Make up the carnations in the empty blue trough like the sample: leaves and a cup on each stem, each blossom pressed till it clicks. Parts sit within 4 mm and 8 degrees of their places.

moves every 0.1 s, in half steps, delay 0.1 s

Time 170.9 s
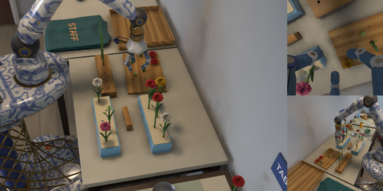C546 R507762558499600499567501574051t500467646i529516647m471517647e442653545

R536530600
R534528600
R534528602
R536530602
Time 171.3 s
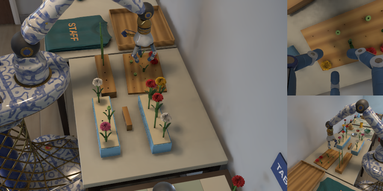C546 R515769580499600499567501574051t500467646i529516647m471517647e451663556

R536530602
R536530600
R534530596
R532530592
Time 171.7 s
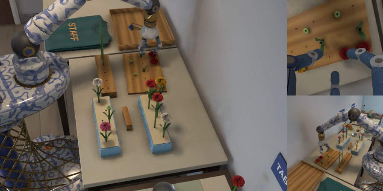C546 R523776605498600499567502574051t500467646i529516647m471517647e460681571

R528528576
R520526556
R512526530
R506526510
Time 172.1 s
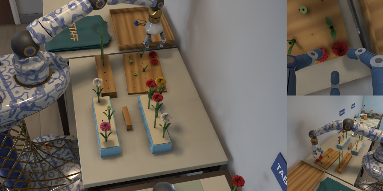C546 R527782619499600499567501574051t500467646i529516647m471517647e463693577

R504516500
R500506498500500498500
hold
R500500500
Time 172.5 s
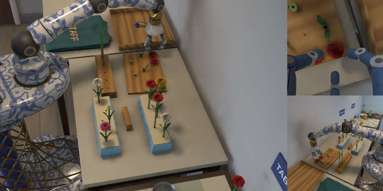C546 R528785620499600499567501574051t500467646i529516647m471517647e464696578

hold
hold
R500514498
R500530498t500502500i498499500m502499500
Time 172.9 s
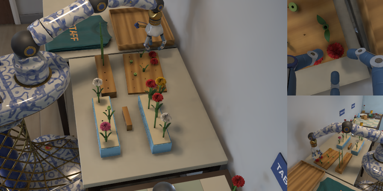C546 R528786620500600500567501574051t500467646i529516647m471517647e464696578

R500538500t500503500i495497499m505498499
R500536500t500502500i498499500m502499500
R500530500t500503500i496498499m504498499
R500522500i498499500m502499500
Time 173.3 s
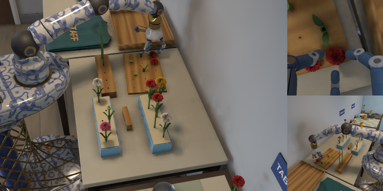C546 R528793620500600499567501574045t500469646i526515646m474515646e465700579

R500512500t500505500i496498500m504498500
Rt500505500i496498500m503498500
R500500500t500505500i496498500m504498500
Rt500501499i498499499m502499499
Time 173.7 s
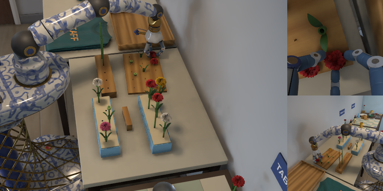C546 R528796620500600500567501574038t500473647i523513647m476514647e465702579

Rt500504498i494496497m506496497
hold
R500498498t500505499i494496498m506496498
R498484498
R498470494
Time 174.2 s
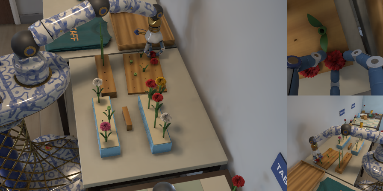C546 R528796620500600500567501574037t500473646i522513646m477513646e465702579

R492458476502502500500t500505498
R486454454502504500500m506497498
R478450432500506500500
R472448416498506500500
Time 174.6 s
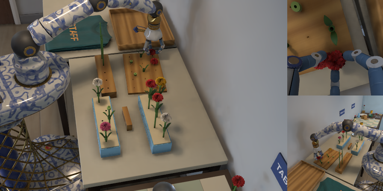C546 R526787613500600501569499573036t500474646i522513646m477513646e462687573

R468448406498506502500
R468452404500506502500
R468456404500508502500
R468456402498508502500
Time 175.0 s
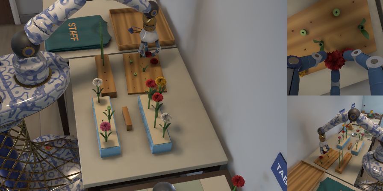C546 R521777596501600501572499570036t500474646i522513646m478513646e457673565

R468456402498508502500
R468458402500508502500
R466460400500508502500
R466460400498508502500
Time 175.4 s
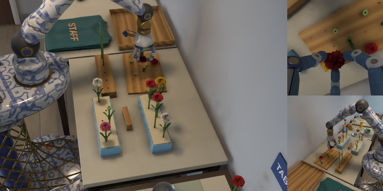C546 R514768575501600501576499565035t500475646i522512646m478513646e449660553

R468460402498508502500
R468462402498508502500
R468462402500508502500
R468462400500508502500
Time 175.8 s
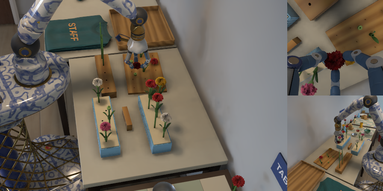C546 R506759551500600500580500560035t500475646i522512646m478513646e437650541

R468464400498508502500
R468464400498508500500
R468464402500508500500
R468464400500508502500
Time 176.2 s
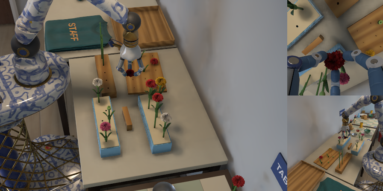C546 R500752532500600500583500556035t500475646i522512646m478513646e430646536

R468466400498508502500i494498498m505496498
R466466400498508502500
R466468400498508500500
R468468400498506500500
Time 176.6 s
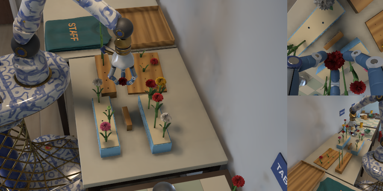C546 R493744510500600500586500551035t500475646i521513646m478513646e424644531

R468472404500506502500
R470476410500506502500
R476484426
R482494444i495496498
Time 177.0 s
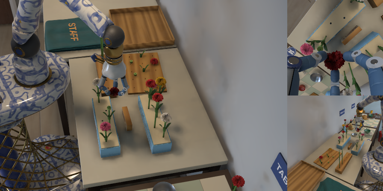C546 R486738487500600501589500546035t500475646i521513646m478513646e422643526

R490510468
R496522488
R500518498
R500506500
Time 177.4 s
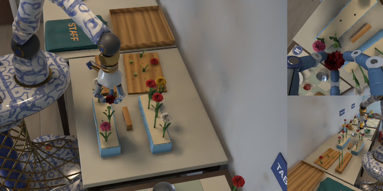C546 R484740481499600500589500546035t500475646i521513646m477513646e423644524

hold
hold
hold
R500502502
R498506504i495496498m506498498
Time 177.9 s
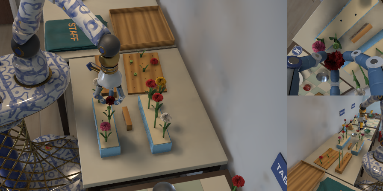C546 R484741481499600500589501546035t500475646i521513646m477513646e423644524

R496508506
R494510506
R494510504
R496508504
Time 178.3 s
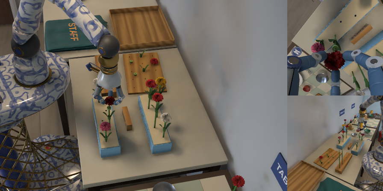C546 R483743483499600500589501546035t500474646i522512646m478514646e423644524

R496508504
R496510506t500504499m505496498
R496510506
R498508502
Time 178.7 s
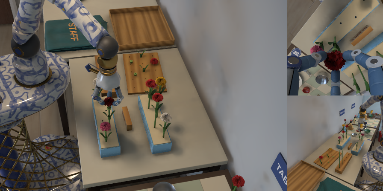C546 R482745484499600500589501546036t500474646i522512646m478514646e423644524

R500506500
R502506498
R502506498
R502506498
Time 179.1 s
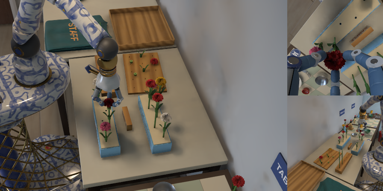C546 R482746484499600500589501546036t500473647i522512646m477513646e424644524

R500506500
R498506502
R498508502
Ri494498498m505495498
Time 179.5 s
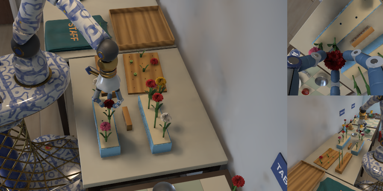C546 R482748484499600500589501546037t500473647i522512646m477513646e424645524

hold
hold
hold
Rm506498498
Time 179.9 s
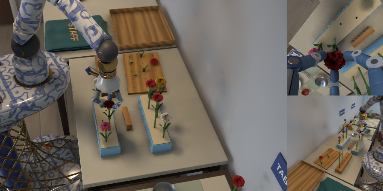C546 R482748484499600500589501546037t500473647i522513646m476512646e424645524

R500500500t500507497i492494496m509497497
R500504500t500511496i487491494m514494495
R500506500t500513495i486490493m515492494
R500506500500500498500
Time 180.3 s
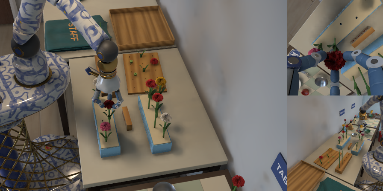C546 R482749484499600500589501546036t500474646i522512646m477513646e425645524

R500508500i485492494
R500508500t500511496
R500508500
hold
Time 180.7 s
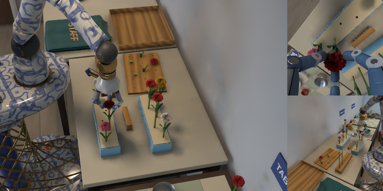C546 R482750484500600500589500546035t500474646i521513646m477513646e425645524

hold
hold
hold
Rt500506498i494496497m507496497
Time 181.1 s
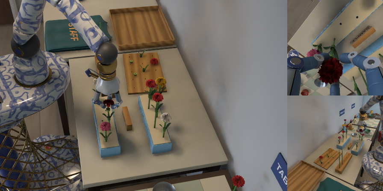C546 R482750484500600500589500546014t500483643i512507642m487507642e425645523

Rt500492505i509505506m492505506
R500500500t500496504i506503506m494504506
R500502500t500497504m495503506
R500504500t500503501i499500502m501500502
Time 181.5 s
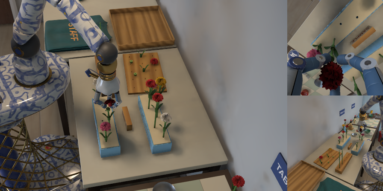C546 R482751484500600500589500546019t500481646i514508646m485508646e425645523

R500504500t500504500i497498500m504498500
R500504500t500505500i496498500m505497500
Rt500505500i498499500m503498500
Rt500505500i500501500m500500499
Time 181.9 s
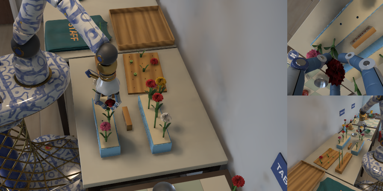C546 R482751484500600500589500546012t500486646i512506647m488507647e425645523

Rt500505500i501501500m499501499
Rt500505500
Rt500505500
Rt500505500
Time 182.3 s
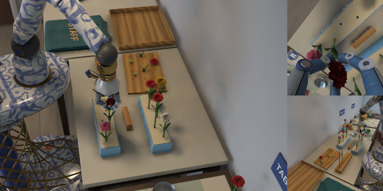C546 R482751484500600500589500546009t500491647i512507647m488507646e425645523

Rt500503498i494497497m504497498
Rt500507496i488493494m511494495
Rt500510493i484491491m516490491
hold
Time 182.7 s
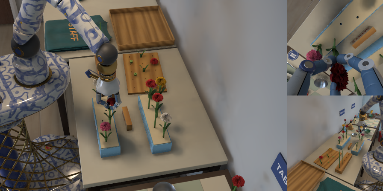C546 R482751484500600500589500546004t500494646i509505645m488507646e425645523

hold
Ri493495495
hold
R500500500502500500500t500507496i497498498m510493494
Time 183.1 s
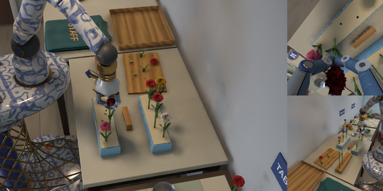C546 R482751484500600500589500546000t500494646i503502643m490508646e425645523

Rt500505498i499499500m507494496
Rt500504498
Rt500501499i502501501m504496498
Rt500496500i504502502m501498500
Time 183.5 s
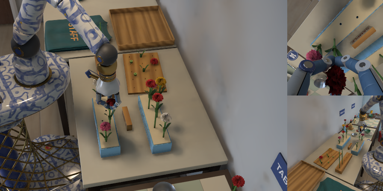C546 R482751483500600501589499546000t500494646i504503643m490507646e425645523

Rt500494501i506503503m500499501
hold
Rt500496500
Rt500499500
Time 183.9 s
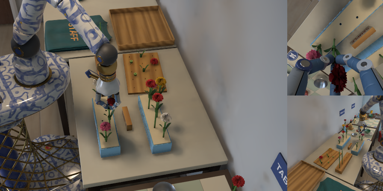C546 R482751484500600501589499546007t500489647i509505646m490506647e425645523

hold
hold
R500484500
R500468502
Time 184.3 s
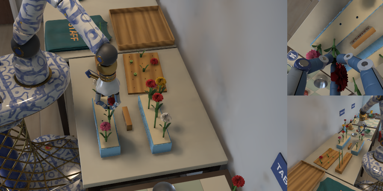C546 R482751484500600501589499546008t500488647i510506646m490506647e425645523

R498466506
R500470512
R504482532502498502500
R506492556506498502500
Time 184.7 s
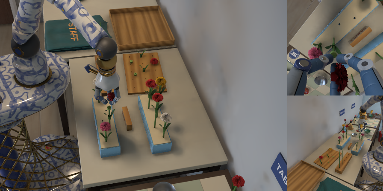C546 R482745485500600501589499546008t500488647i510506646m490506647e422644525

R514506576508496500500
R518520588510496500500
R524530594512494502500
R526538592512494502500
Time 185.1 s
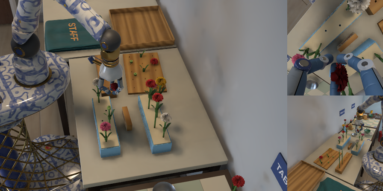C546 R484746500500600506587497549008t500488647i510506646m490506647e421643528

R530544590512494502500
R532546588514494500500
R534550584514494500500
R534552582514494500500
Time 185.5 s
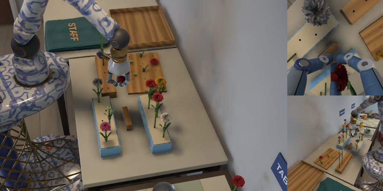C546 R490755520497599514585495552008t500488647i510506646m490506647e428645530

R534554580514494500500
R536556578514492498500
R538560576514492498500
R538560574512494498500
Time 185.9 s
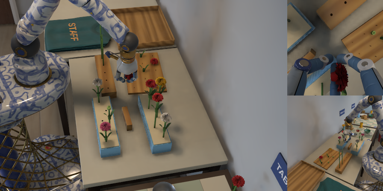C546 R498768540496597525582489556008t500488647i510506646m490506647e443654531

R538562572512496498500
R538564570512496498500
R538566566512496498500
R536562560510496498500
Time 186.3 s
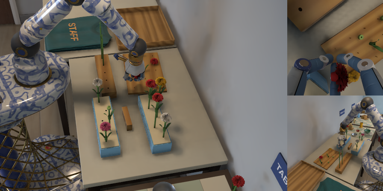C546 R505780554494595532580485558008t500488647i510506646m490506647e453661533

R530554546
R520544532504498498500
R510538516
R504530504
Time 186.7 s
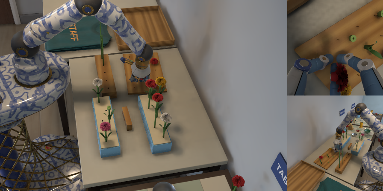C546 R511792565494593536579482559008t500488647i510506646m490506647e462672534

R502518500
hold
hold
hold
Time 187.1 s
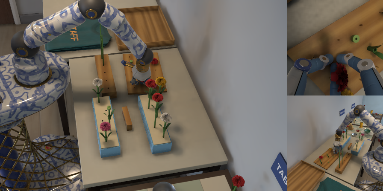C546 R512797566494593537579481559008t500488647i510506646m490506647e465675534

R500500500t500498500i502501500m498501500
R500502500
R500504500t500497500i503502500m497502500
hold
Rt500496500i504502500m497502500
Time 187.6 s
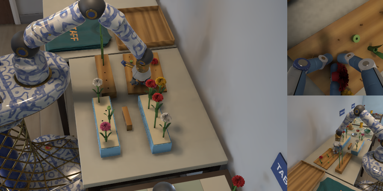C546 R512797566494593537579481559012t500486647i512507646m488507647e465675534

hold
hold
Rt500497500i502501500m498501500
Rt500496500i502501500m497501500
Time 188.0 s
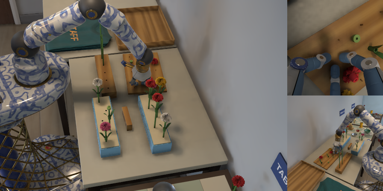C546 R512797566494593537579481559019t500483646i515509646m485509647e465675534

hold
Rt500497500i501501500
Rt500495501i502502500m497502500
hold
R500498500t500494501i503502500m496502500
